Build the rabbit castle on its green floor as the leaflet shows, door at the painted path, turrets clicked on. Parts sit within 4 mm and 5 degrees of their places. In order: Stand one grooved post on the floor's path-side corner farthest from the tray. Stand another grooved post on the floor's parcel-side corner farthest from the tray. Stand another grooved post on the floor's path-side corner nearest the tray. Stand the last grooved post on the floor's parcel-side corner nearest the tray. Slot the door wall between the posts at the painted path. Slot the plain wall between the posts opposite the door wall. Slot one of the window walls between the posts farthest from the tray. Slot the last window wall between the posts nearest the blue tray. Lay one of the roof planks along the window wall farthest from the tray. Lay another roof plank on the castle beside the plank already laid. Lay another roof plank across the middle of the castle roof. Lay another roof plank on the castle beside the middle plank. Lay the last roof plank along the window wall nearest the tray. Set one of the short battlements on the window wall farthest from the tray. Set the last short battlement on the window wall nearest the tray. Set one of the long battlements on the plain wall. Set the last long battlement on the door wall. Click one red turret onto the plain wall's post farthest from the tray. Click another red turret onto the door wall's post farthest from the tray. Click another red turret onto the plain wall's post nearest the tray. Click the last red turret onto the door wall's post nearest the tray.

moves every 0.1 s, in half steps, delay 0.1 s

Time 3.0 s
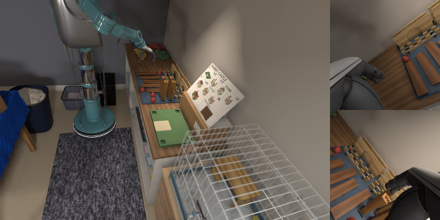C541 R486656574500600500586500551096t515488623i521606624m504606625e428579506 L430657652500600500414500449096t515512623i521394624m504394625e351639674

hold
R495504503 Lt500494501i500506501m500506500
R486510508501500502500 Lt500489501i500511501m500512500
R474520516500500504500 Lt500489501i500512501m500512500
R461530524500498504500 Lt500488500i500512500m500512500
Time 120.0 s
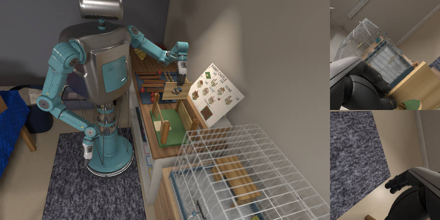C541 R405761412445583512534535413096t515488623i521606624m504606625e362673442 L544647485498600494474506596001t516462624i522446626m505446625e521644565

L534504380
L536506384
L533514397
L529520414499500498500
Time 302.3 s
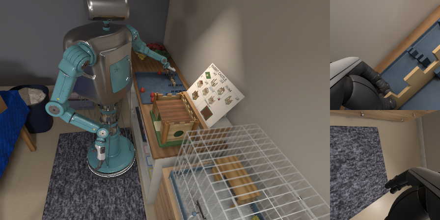C541 R424761410444583504546535418096t515488623i521606624m504606625e377674433 L552731652506600502403507475001t516461624i521445625m504445625e467650621

L502432492500506500500
L506430482500514500500
L508440467498526501500
L510452456498538501500
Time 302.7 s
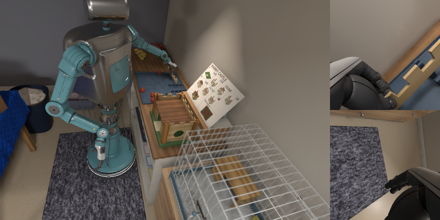C541 R424761410444583504546535418096t515488623i521606624m504606625e377674433 L552717650507600502402507480000t516460624i521445625m504445625e462642627

L511464446500546500500
L513470438500552500500
L511474437500554500500
L512472439499554498500
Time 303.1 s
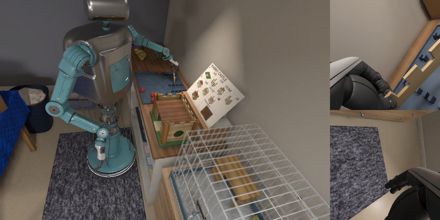C541 R424761410444583504546535418096t515488623i521606624m504606625e377674433 L554708638506600500401506512000t516460624i521445625m504446625e462638628

L509472438498554501500
L505474440498554501500
L502474442500552500500
L500474443500552500500
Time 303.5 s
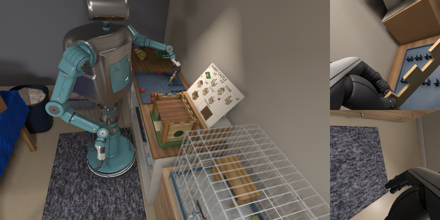C541 R424761410444583504546535418096t515488623i521606624m504606625e377674433 L556702625506600497414507550000t516460624i521445625m504446625e467639628

L496476444498554501500e537486499
L494476448498554501500
L490476450500552500500
L486476450500552500500
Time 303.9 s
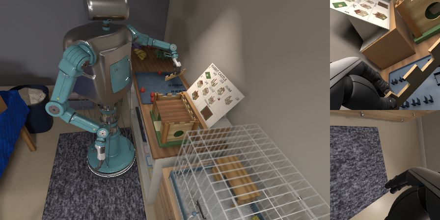C541 R424761410444583504546535418096t515488623i521606624m504606625e377673433 L556697613504600495440507580000t516460624i521445625m504446625e473636627

L481474450498554501500
L479476454499554503500
L475476456501552502500
L471476457500552500500e523480500
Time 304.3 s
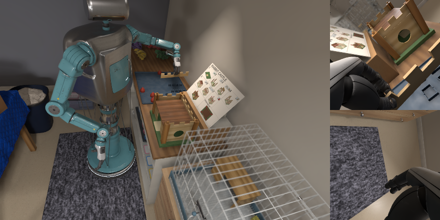C541 R424761410444583504546535418096t515488623i521606624m504606625e377673433 L552691602502600494476507597000t516460624i521445625m504446625e479634626

L466474460498554501500
L462474462498554501500
L458476462500552500500
L455476465500552500500
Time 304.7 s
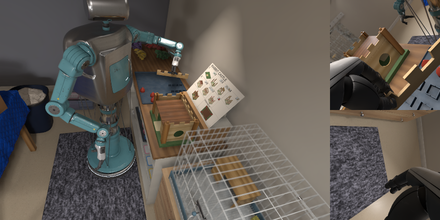C541 R424761410444583504546535418096t515488623i521606624m504606625e377674433 L544686593499600493516507598000t516460624i521445625m504446625e484630626

L451474467499554503500
L451472467499554503500
L448472469500552500500e507480503
L444474471500552500500e505478504
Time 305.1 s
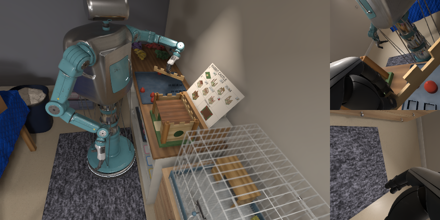C541 R424761410444583504546535418096t515488623i521606624m504606625e377674433 L534680586497600495553506584000t516460624i521445625m504446625e486627626

L442474470498552501500e507478503
L443474472498552501500e509468504
L447476474501548502500e514456503
L451478478501542502500e512468500
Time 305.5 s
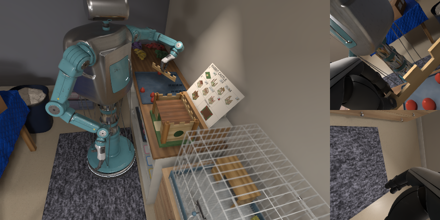C541 R424761410444583504546535418096t515488623i521606624m504606625e377674433 L522675580495600496582506557000t516460624i521445625m504446625e487621627

L464482484498530501500e508486498
L479490492498518501500e503496498
L491496496498508501500e503500498
Le502500499
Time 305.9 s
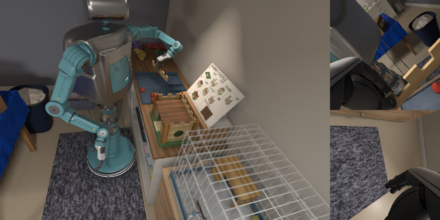C541 R424761410444583504546535418096t515488623i521606624m504606625e377673433 L514671576494600498593506536000t516460624i521445625m504446625e488617627

hold
hold
B500499500
B502493498
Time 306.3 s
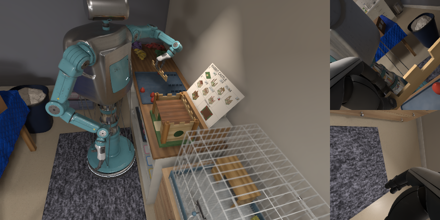C541 R424761410444583504546535418096t515488623i521606624m504606625e377673433 L514671576494600497593507535000t516460624i521445625m504446625e488617627

B506482495
B510470491
B514459488
B517450486
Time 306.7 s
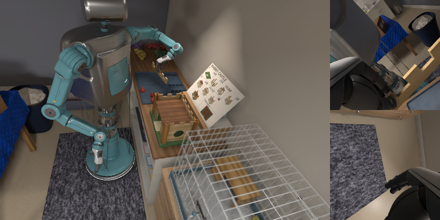C541 R421760400444583505544535417096t515488623i521606624m504606625e375673426 L514671564494600497594507533000t516460624i521445625m504446625e490617618

B518444484
B519442483
B518444484
B517448485
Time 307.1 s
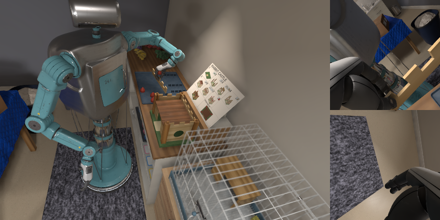C541 R413761374445583508540535415096t515488623i521606624m504606625e369673404 L514671533494600498596507529000t516460624i521445625m504446625e493617590

B515454487
B512463489
B509474492
B505486496
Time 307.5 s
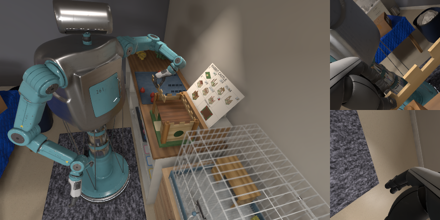C541 R406761354445583510537535414096t515488623i521606624m504606625e363673384 L513671509494600498597507525000t516460624i521445625m504446625e494617565

hold
hold
hold
L499500498
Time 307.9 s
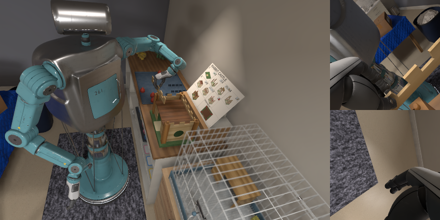C541 R406760353445583510537535414096t515488623i521606624m504606625e362673381 L513671508494600498597507525000t516460624i521445625m504446625e494617561

hold
hold
hold
L503502489
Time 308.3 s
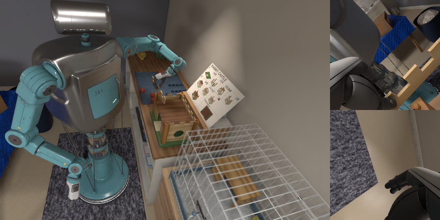C541 R406761352445583510537535414096t515488623i521606624m504606625e362673381 L513671507494600498597507525000t516460624i521445625m504446625e494617561

L508502474e517518485
L515504456e523558469
L519506439503500501500e533580451
L523508420e546570434
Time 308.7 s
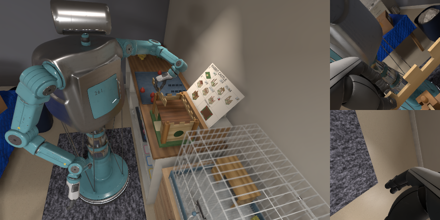C541 R406761352445583510537535414096t515488623i521606624m504606625e362673381 L515672500493600498597507525000t516460624i521444625m504446625e497623557

L527510410e554546427
L526512416502500499500e550526432
L522512430e541512442
L514510451500500500500e529504459
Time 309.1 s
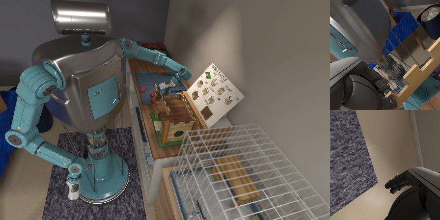C541 R406761352445583510537535414096t515488623i521606624m504606625e362673381 L521674483493600501597507525000t516460624i521444625m504446625e507634543

L509508469e518502475
L505504485
hold
L500500500
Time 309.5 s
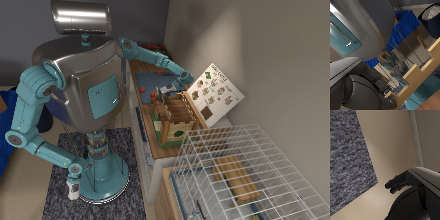C541 R406761352445583510537535414096t515488623i521606624m504606625e361673381 L522676477493600501597507525000t516460624i521444625m504446625e512635536

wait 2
L498502501501504497500
L498504501500510496500e505492497
L500508500500514496500
L500512500501514494500e506494494
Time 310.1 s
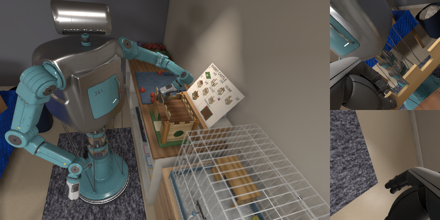C541 R406761352445583510537535414096t515488623i521606624m504606625e362673381 L522676477494600501598505521000t516460624i521444625m504446625e512634536

L498514501502510496500e505496497
L501510502
L500506500
hold
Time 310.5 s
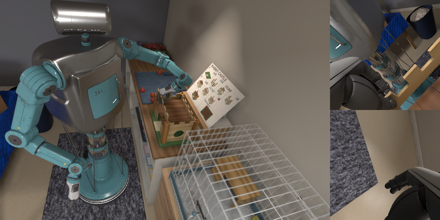C541 R406761352445583510537535414096t515488623i521606624m504606625e361674381 L522679477497600502599503514000t516460624i521444625m504446625e513634535

hold
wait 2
L500502500498502501500
L500504500
L500508500
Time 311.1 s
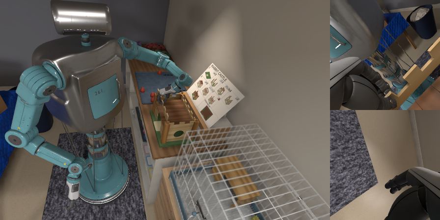C541 R406761352445583510537535414096t515488623i521606624m504606625e361674381 L522679477497600501599503514000t516460624i521444625m504446625e513634535

L501508497
L501504494
L501502494499500498500
L500506500496500498500
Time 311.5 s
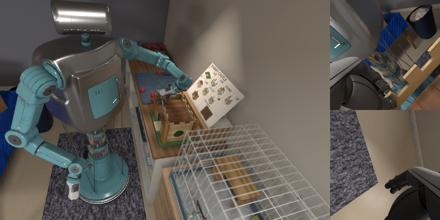C541 R406761352445583510537535414096t515488623i521606624m504606625e361674381 L522681476497600501599503513000t516460624i521444625m504446625e513635534

L499508503
L499510503
L499508503
hold
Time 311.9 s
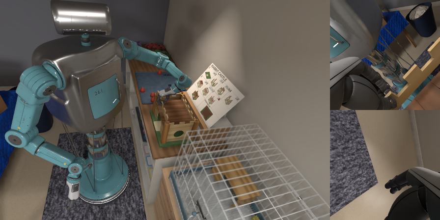C541 R406761352445583510537535414096t515488623i521606624m504606625e361674381 L522682476498600499599502513000t517460624i521444625m504446625e512635535

hold
hold
L500508500
L500516500
L500526500
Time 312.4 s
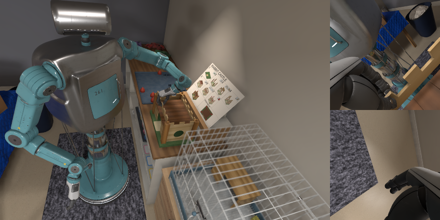C541 R406761352445583510537535414096t515488623i521606624m504606625e361674381 L522683477498600499599502513000t517460624i521444625m504446625e512635535

L500534500
L500534500
L500528500
L500518500
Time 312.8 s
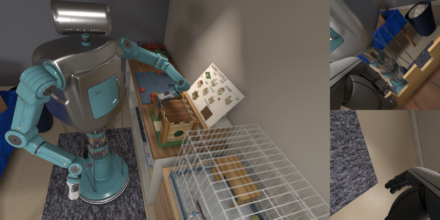C541 R406761352445583510537535414096t515488623i521606624m504606625e361674381 L522690477497600499599503513000t517460624i521444625m504446625e511638535

L500510500
hold
hold
Lt502486495i499509497m500505498
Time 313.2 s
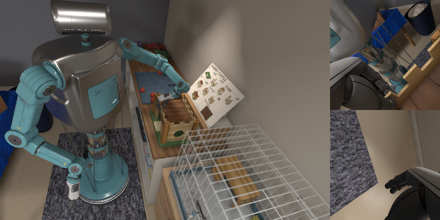C541 R406761352445583510537535414096t515488623i521606624m504606625e361674381 L522692477498600499599502513002t516461625i520444625m504445625e511638534

Lt501495499i500503499m500502499
Lt500501500i500499500m500499500
Lt500501500i500499500m500499500
Lt500502500i500498500m500498500
Lt500502500i500498500m500497500
Lt500506500i500494500m500494500
Lt499511500i500489500m500489500
Lt499515500i500485500m500485500
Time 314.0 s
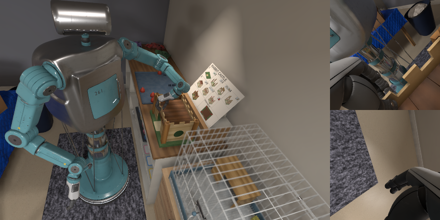C541 R406761352445583510537535414096t515488623i521606624m504606625e361674381 L522693477498600499599502513011t516466625i521439625m504440625e511639534

Lt499518500i500482500m500484500
Lt500516499i501485500m500484500
Li501491500
hold
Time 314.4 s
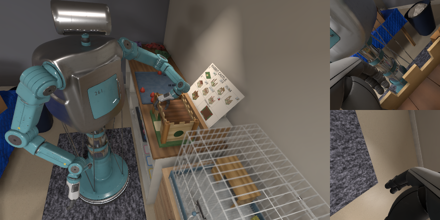C541 R406761352445583510537535414096t515488623i521606624m504606625e361674381 L522693477498600499599502513049t515485625i521420626m504421625e511639534

Lt500502500
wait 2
L500498500
L500488500
L500474500
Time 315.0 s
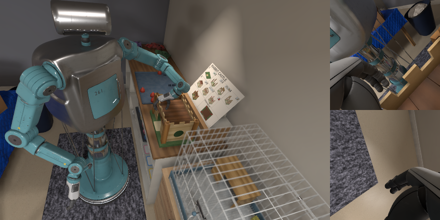C541 R406761352445583510537535414096t515488623i521606624m504606625e361674381 L522692477498600499599502513055t515488624i521418626m504418625e511638534

L500460500
L500450500
L500456500
L500468500
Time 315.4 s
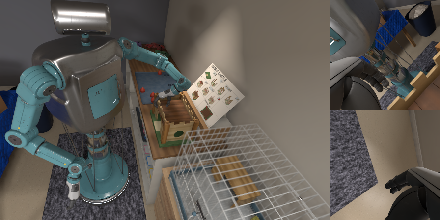C541 R406761352445583510537535414096t515488623i521606624m504606625e361674381 L522684477498600499599502513055t515488624i521418626m504418625e512636535

L500482500
hold
hold
hold
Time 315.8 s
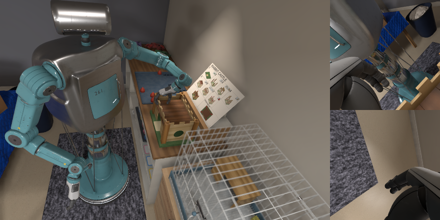C541 R406761352445583510537535414096t515488623i521606624m504606625e361674381 L522680477498600499599502513055t515488624i521418625m504418625e512634536

hold
L501500497499498498500
L502500492498492497500
L506500487500486496500e493514497
L508498483499482494500e491524494
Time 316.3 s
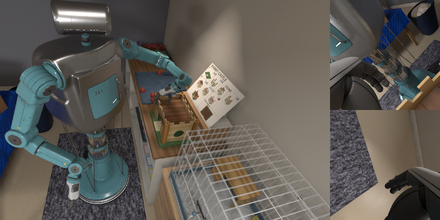C541 R406761352445583510537535414096t515488623i521606624m504606625e361674381 L523680476499600499599501517055t515488624i521418625m504418625e512634536

L511498479498476492500e488528496
L512498478498468492500e485532495
L515496479498462492500e479536496
L520494483498454492500e476538499
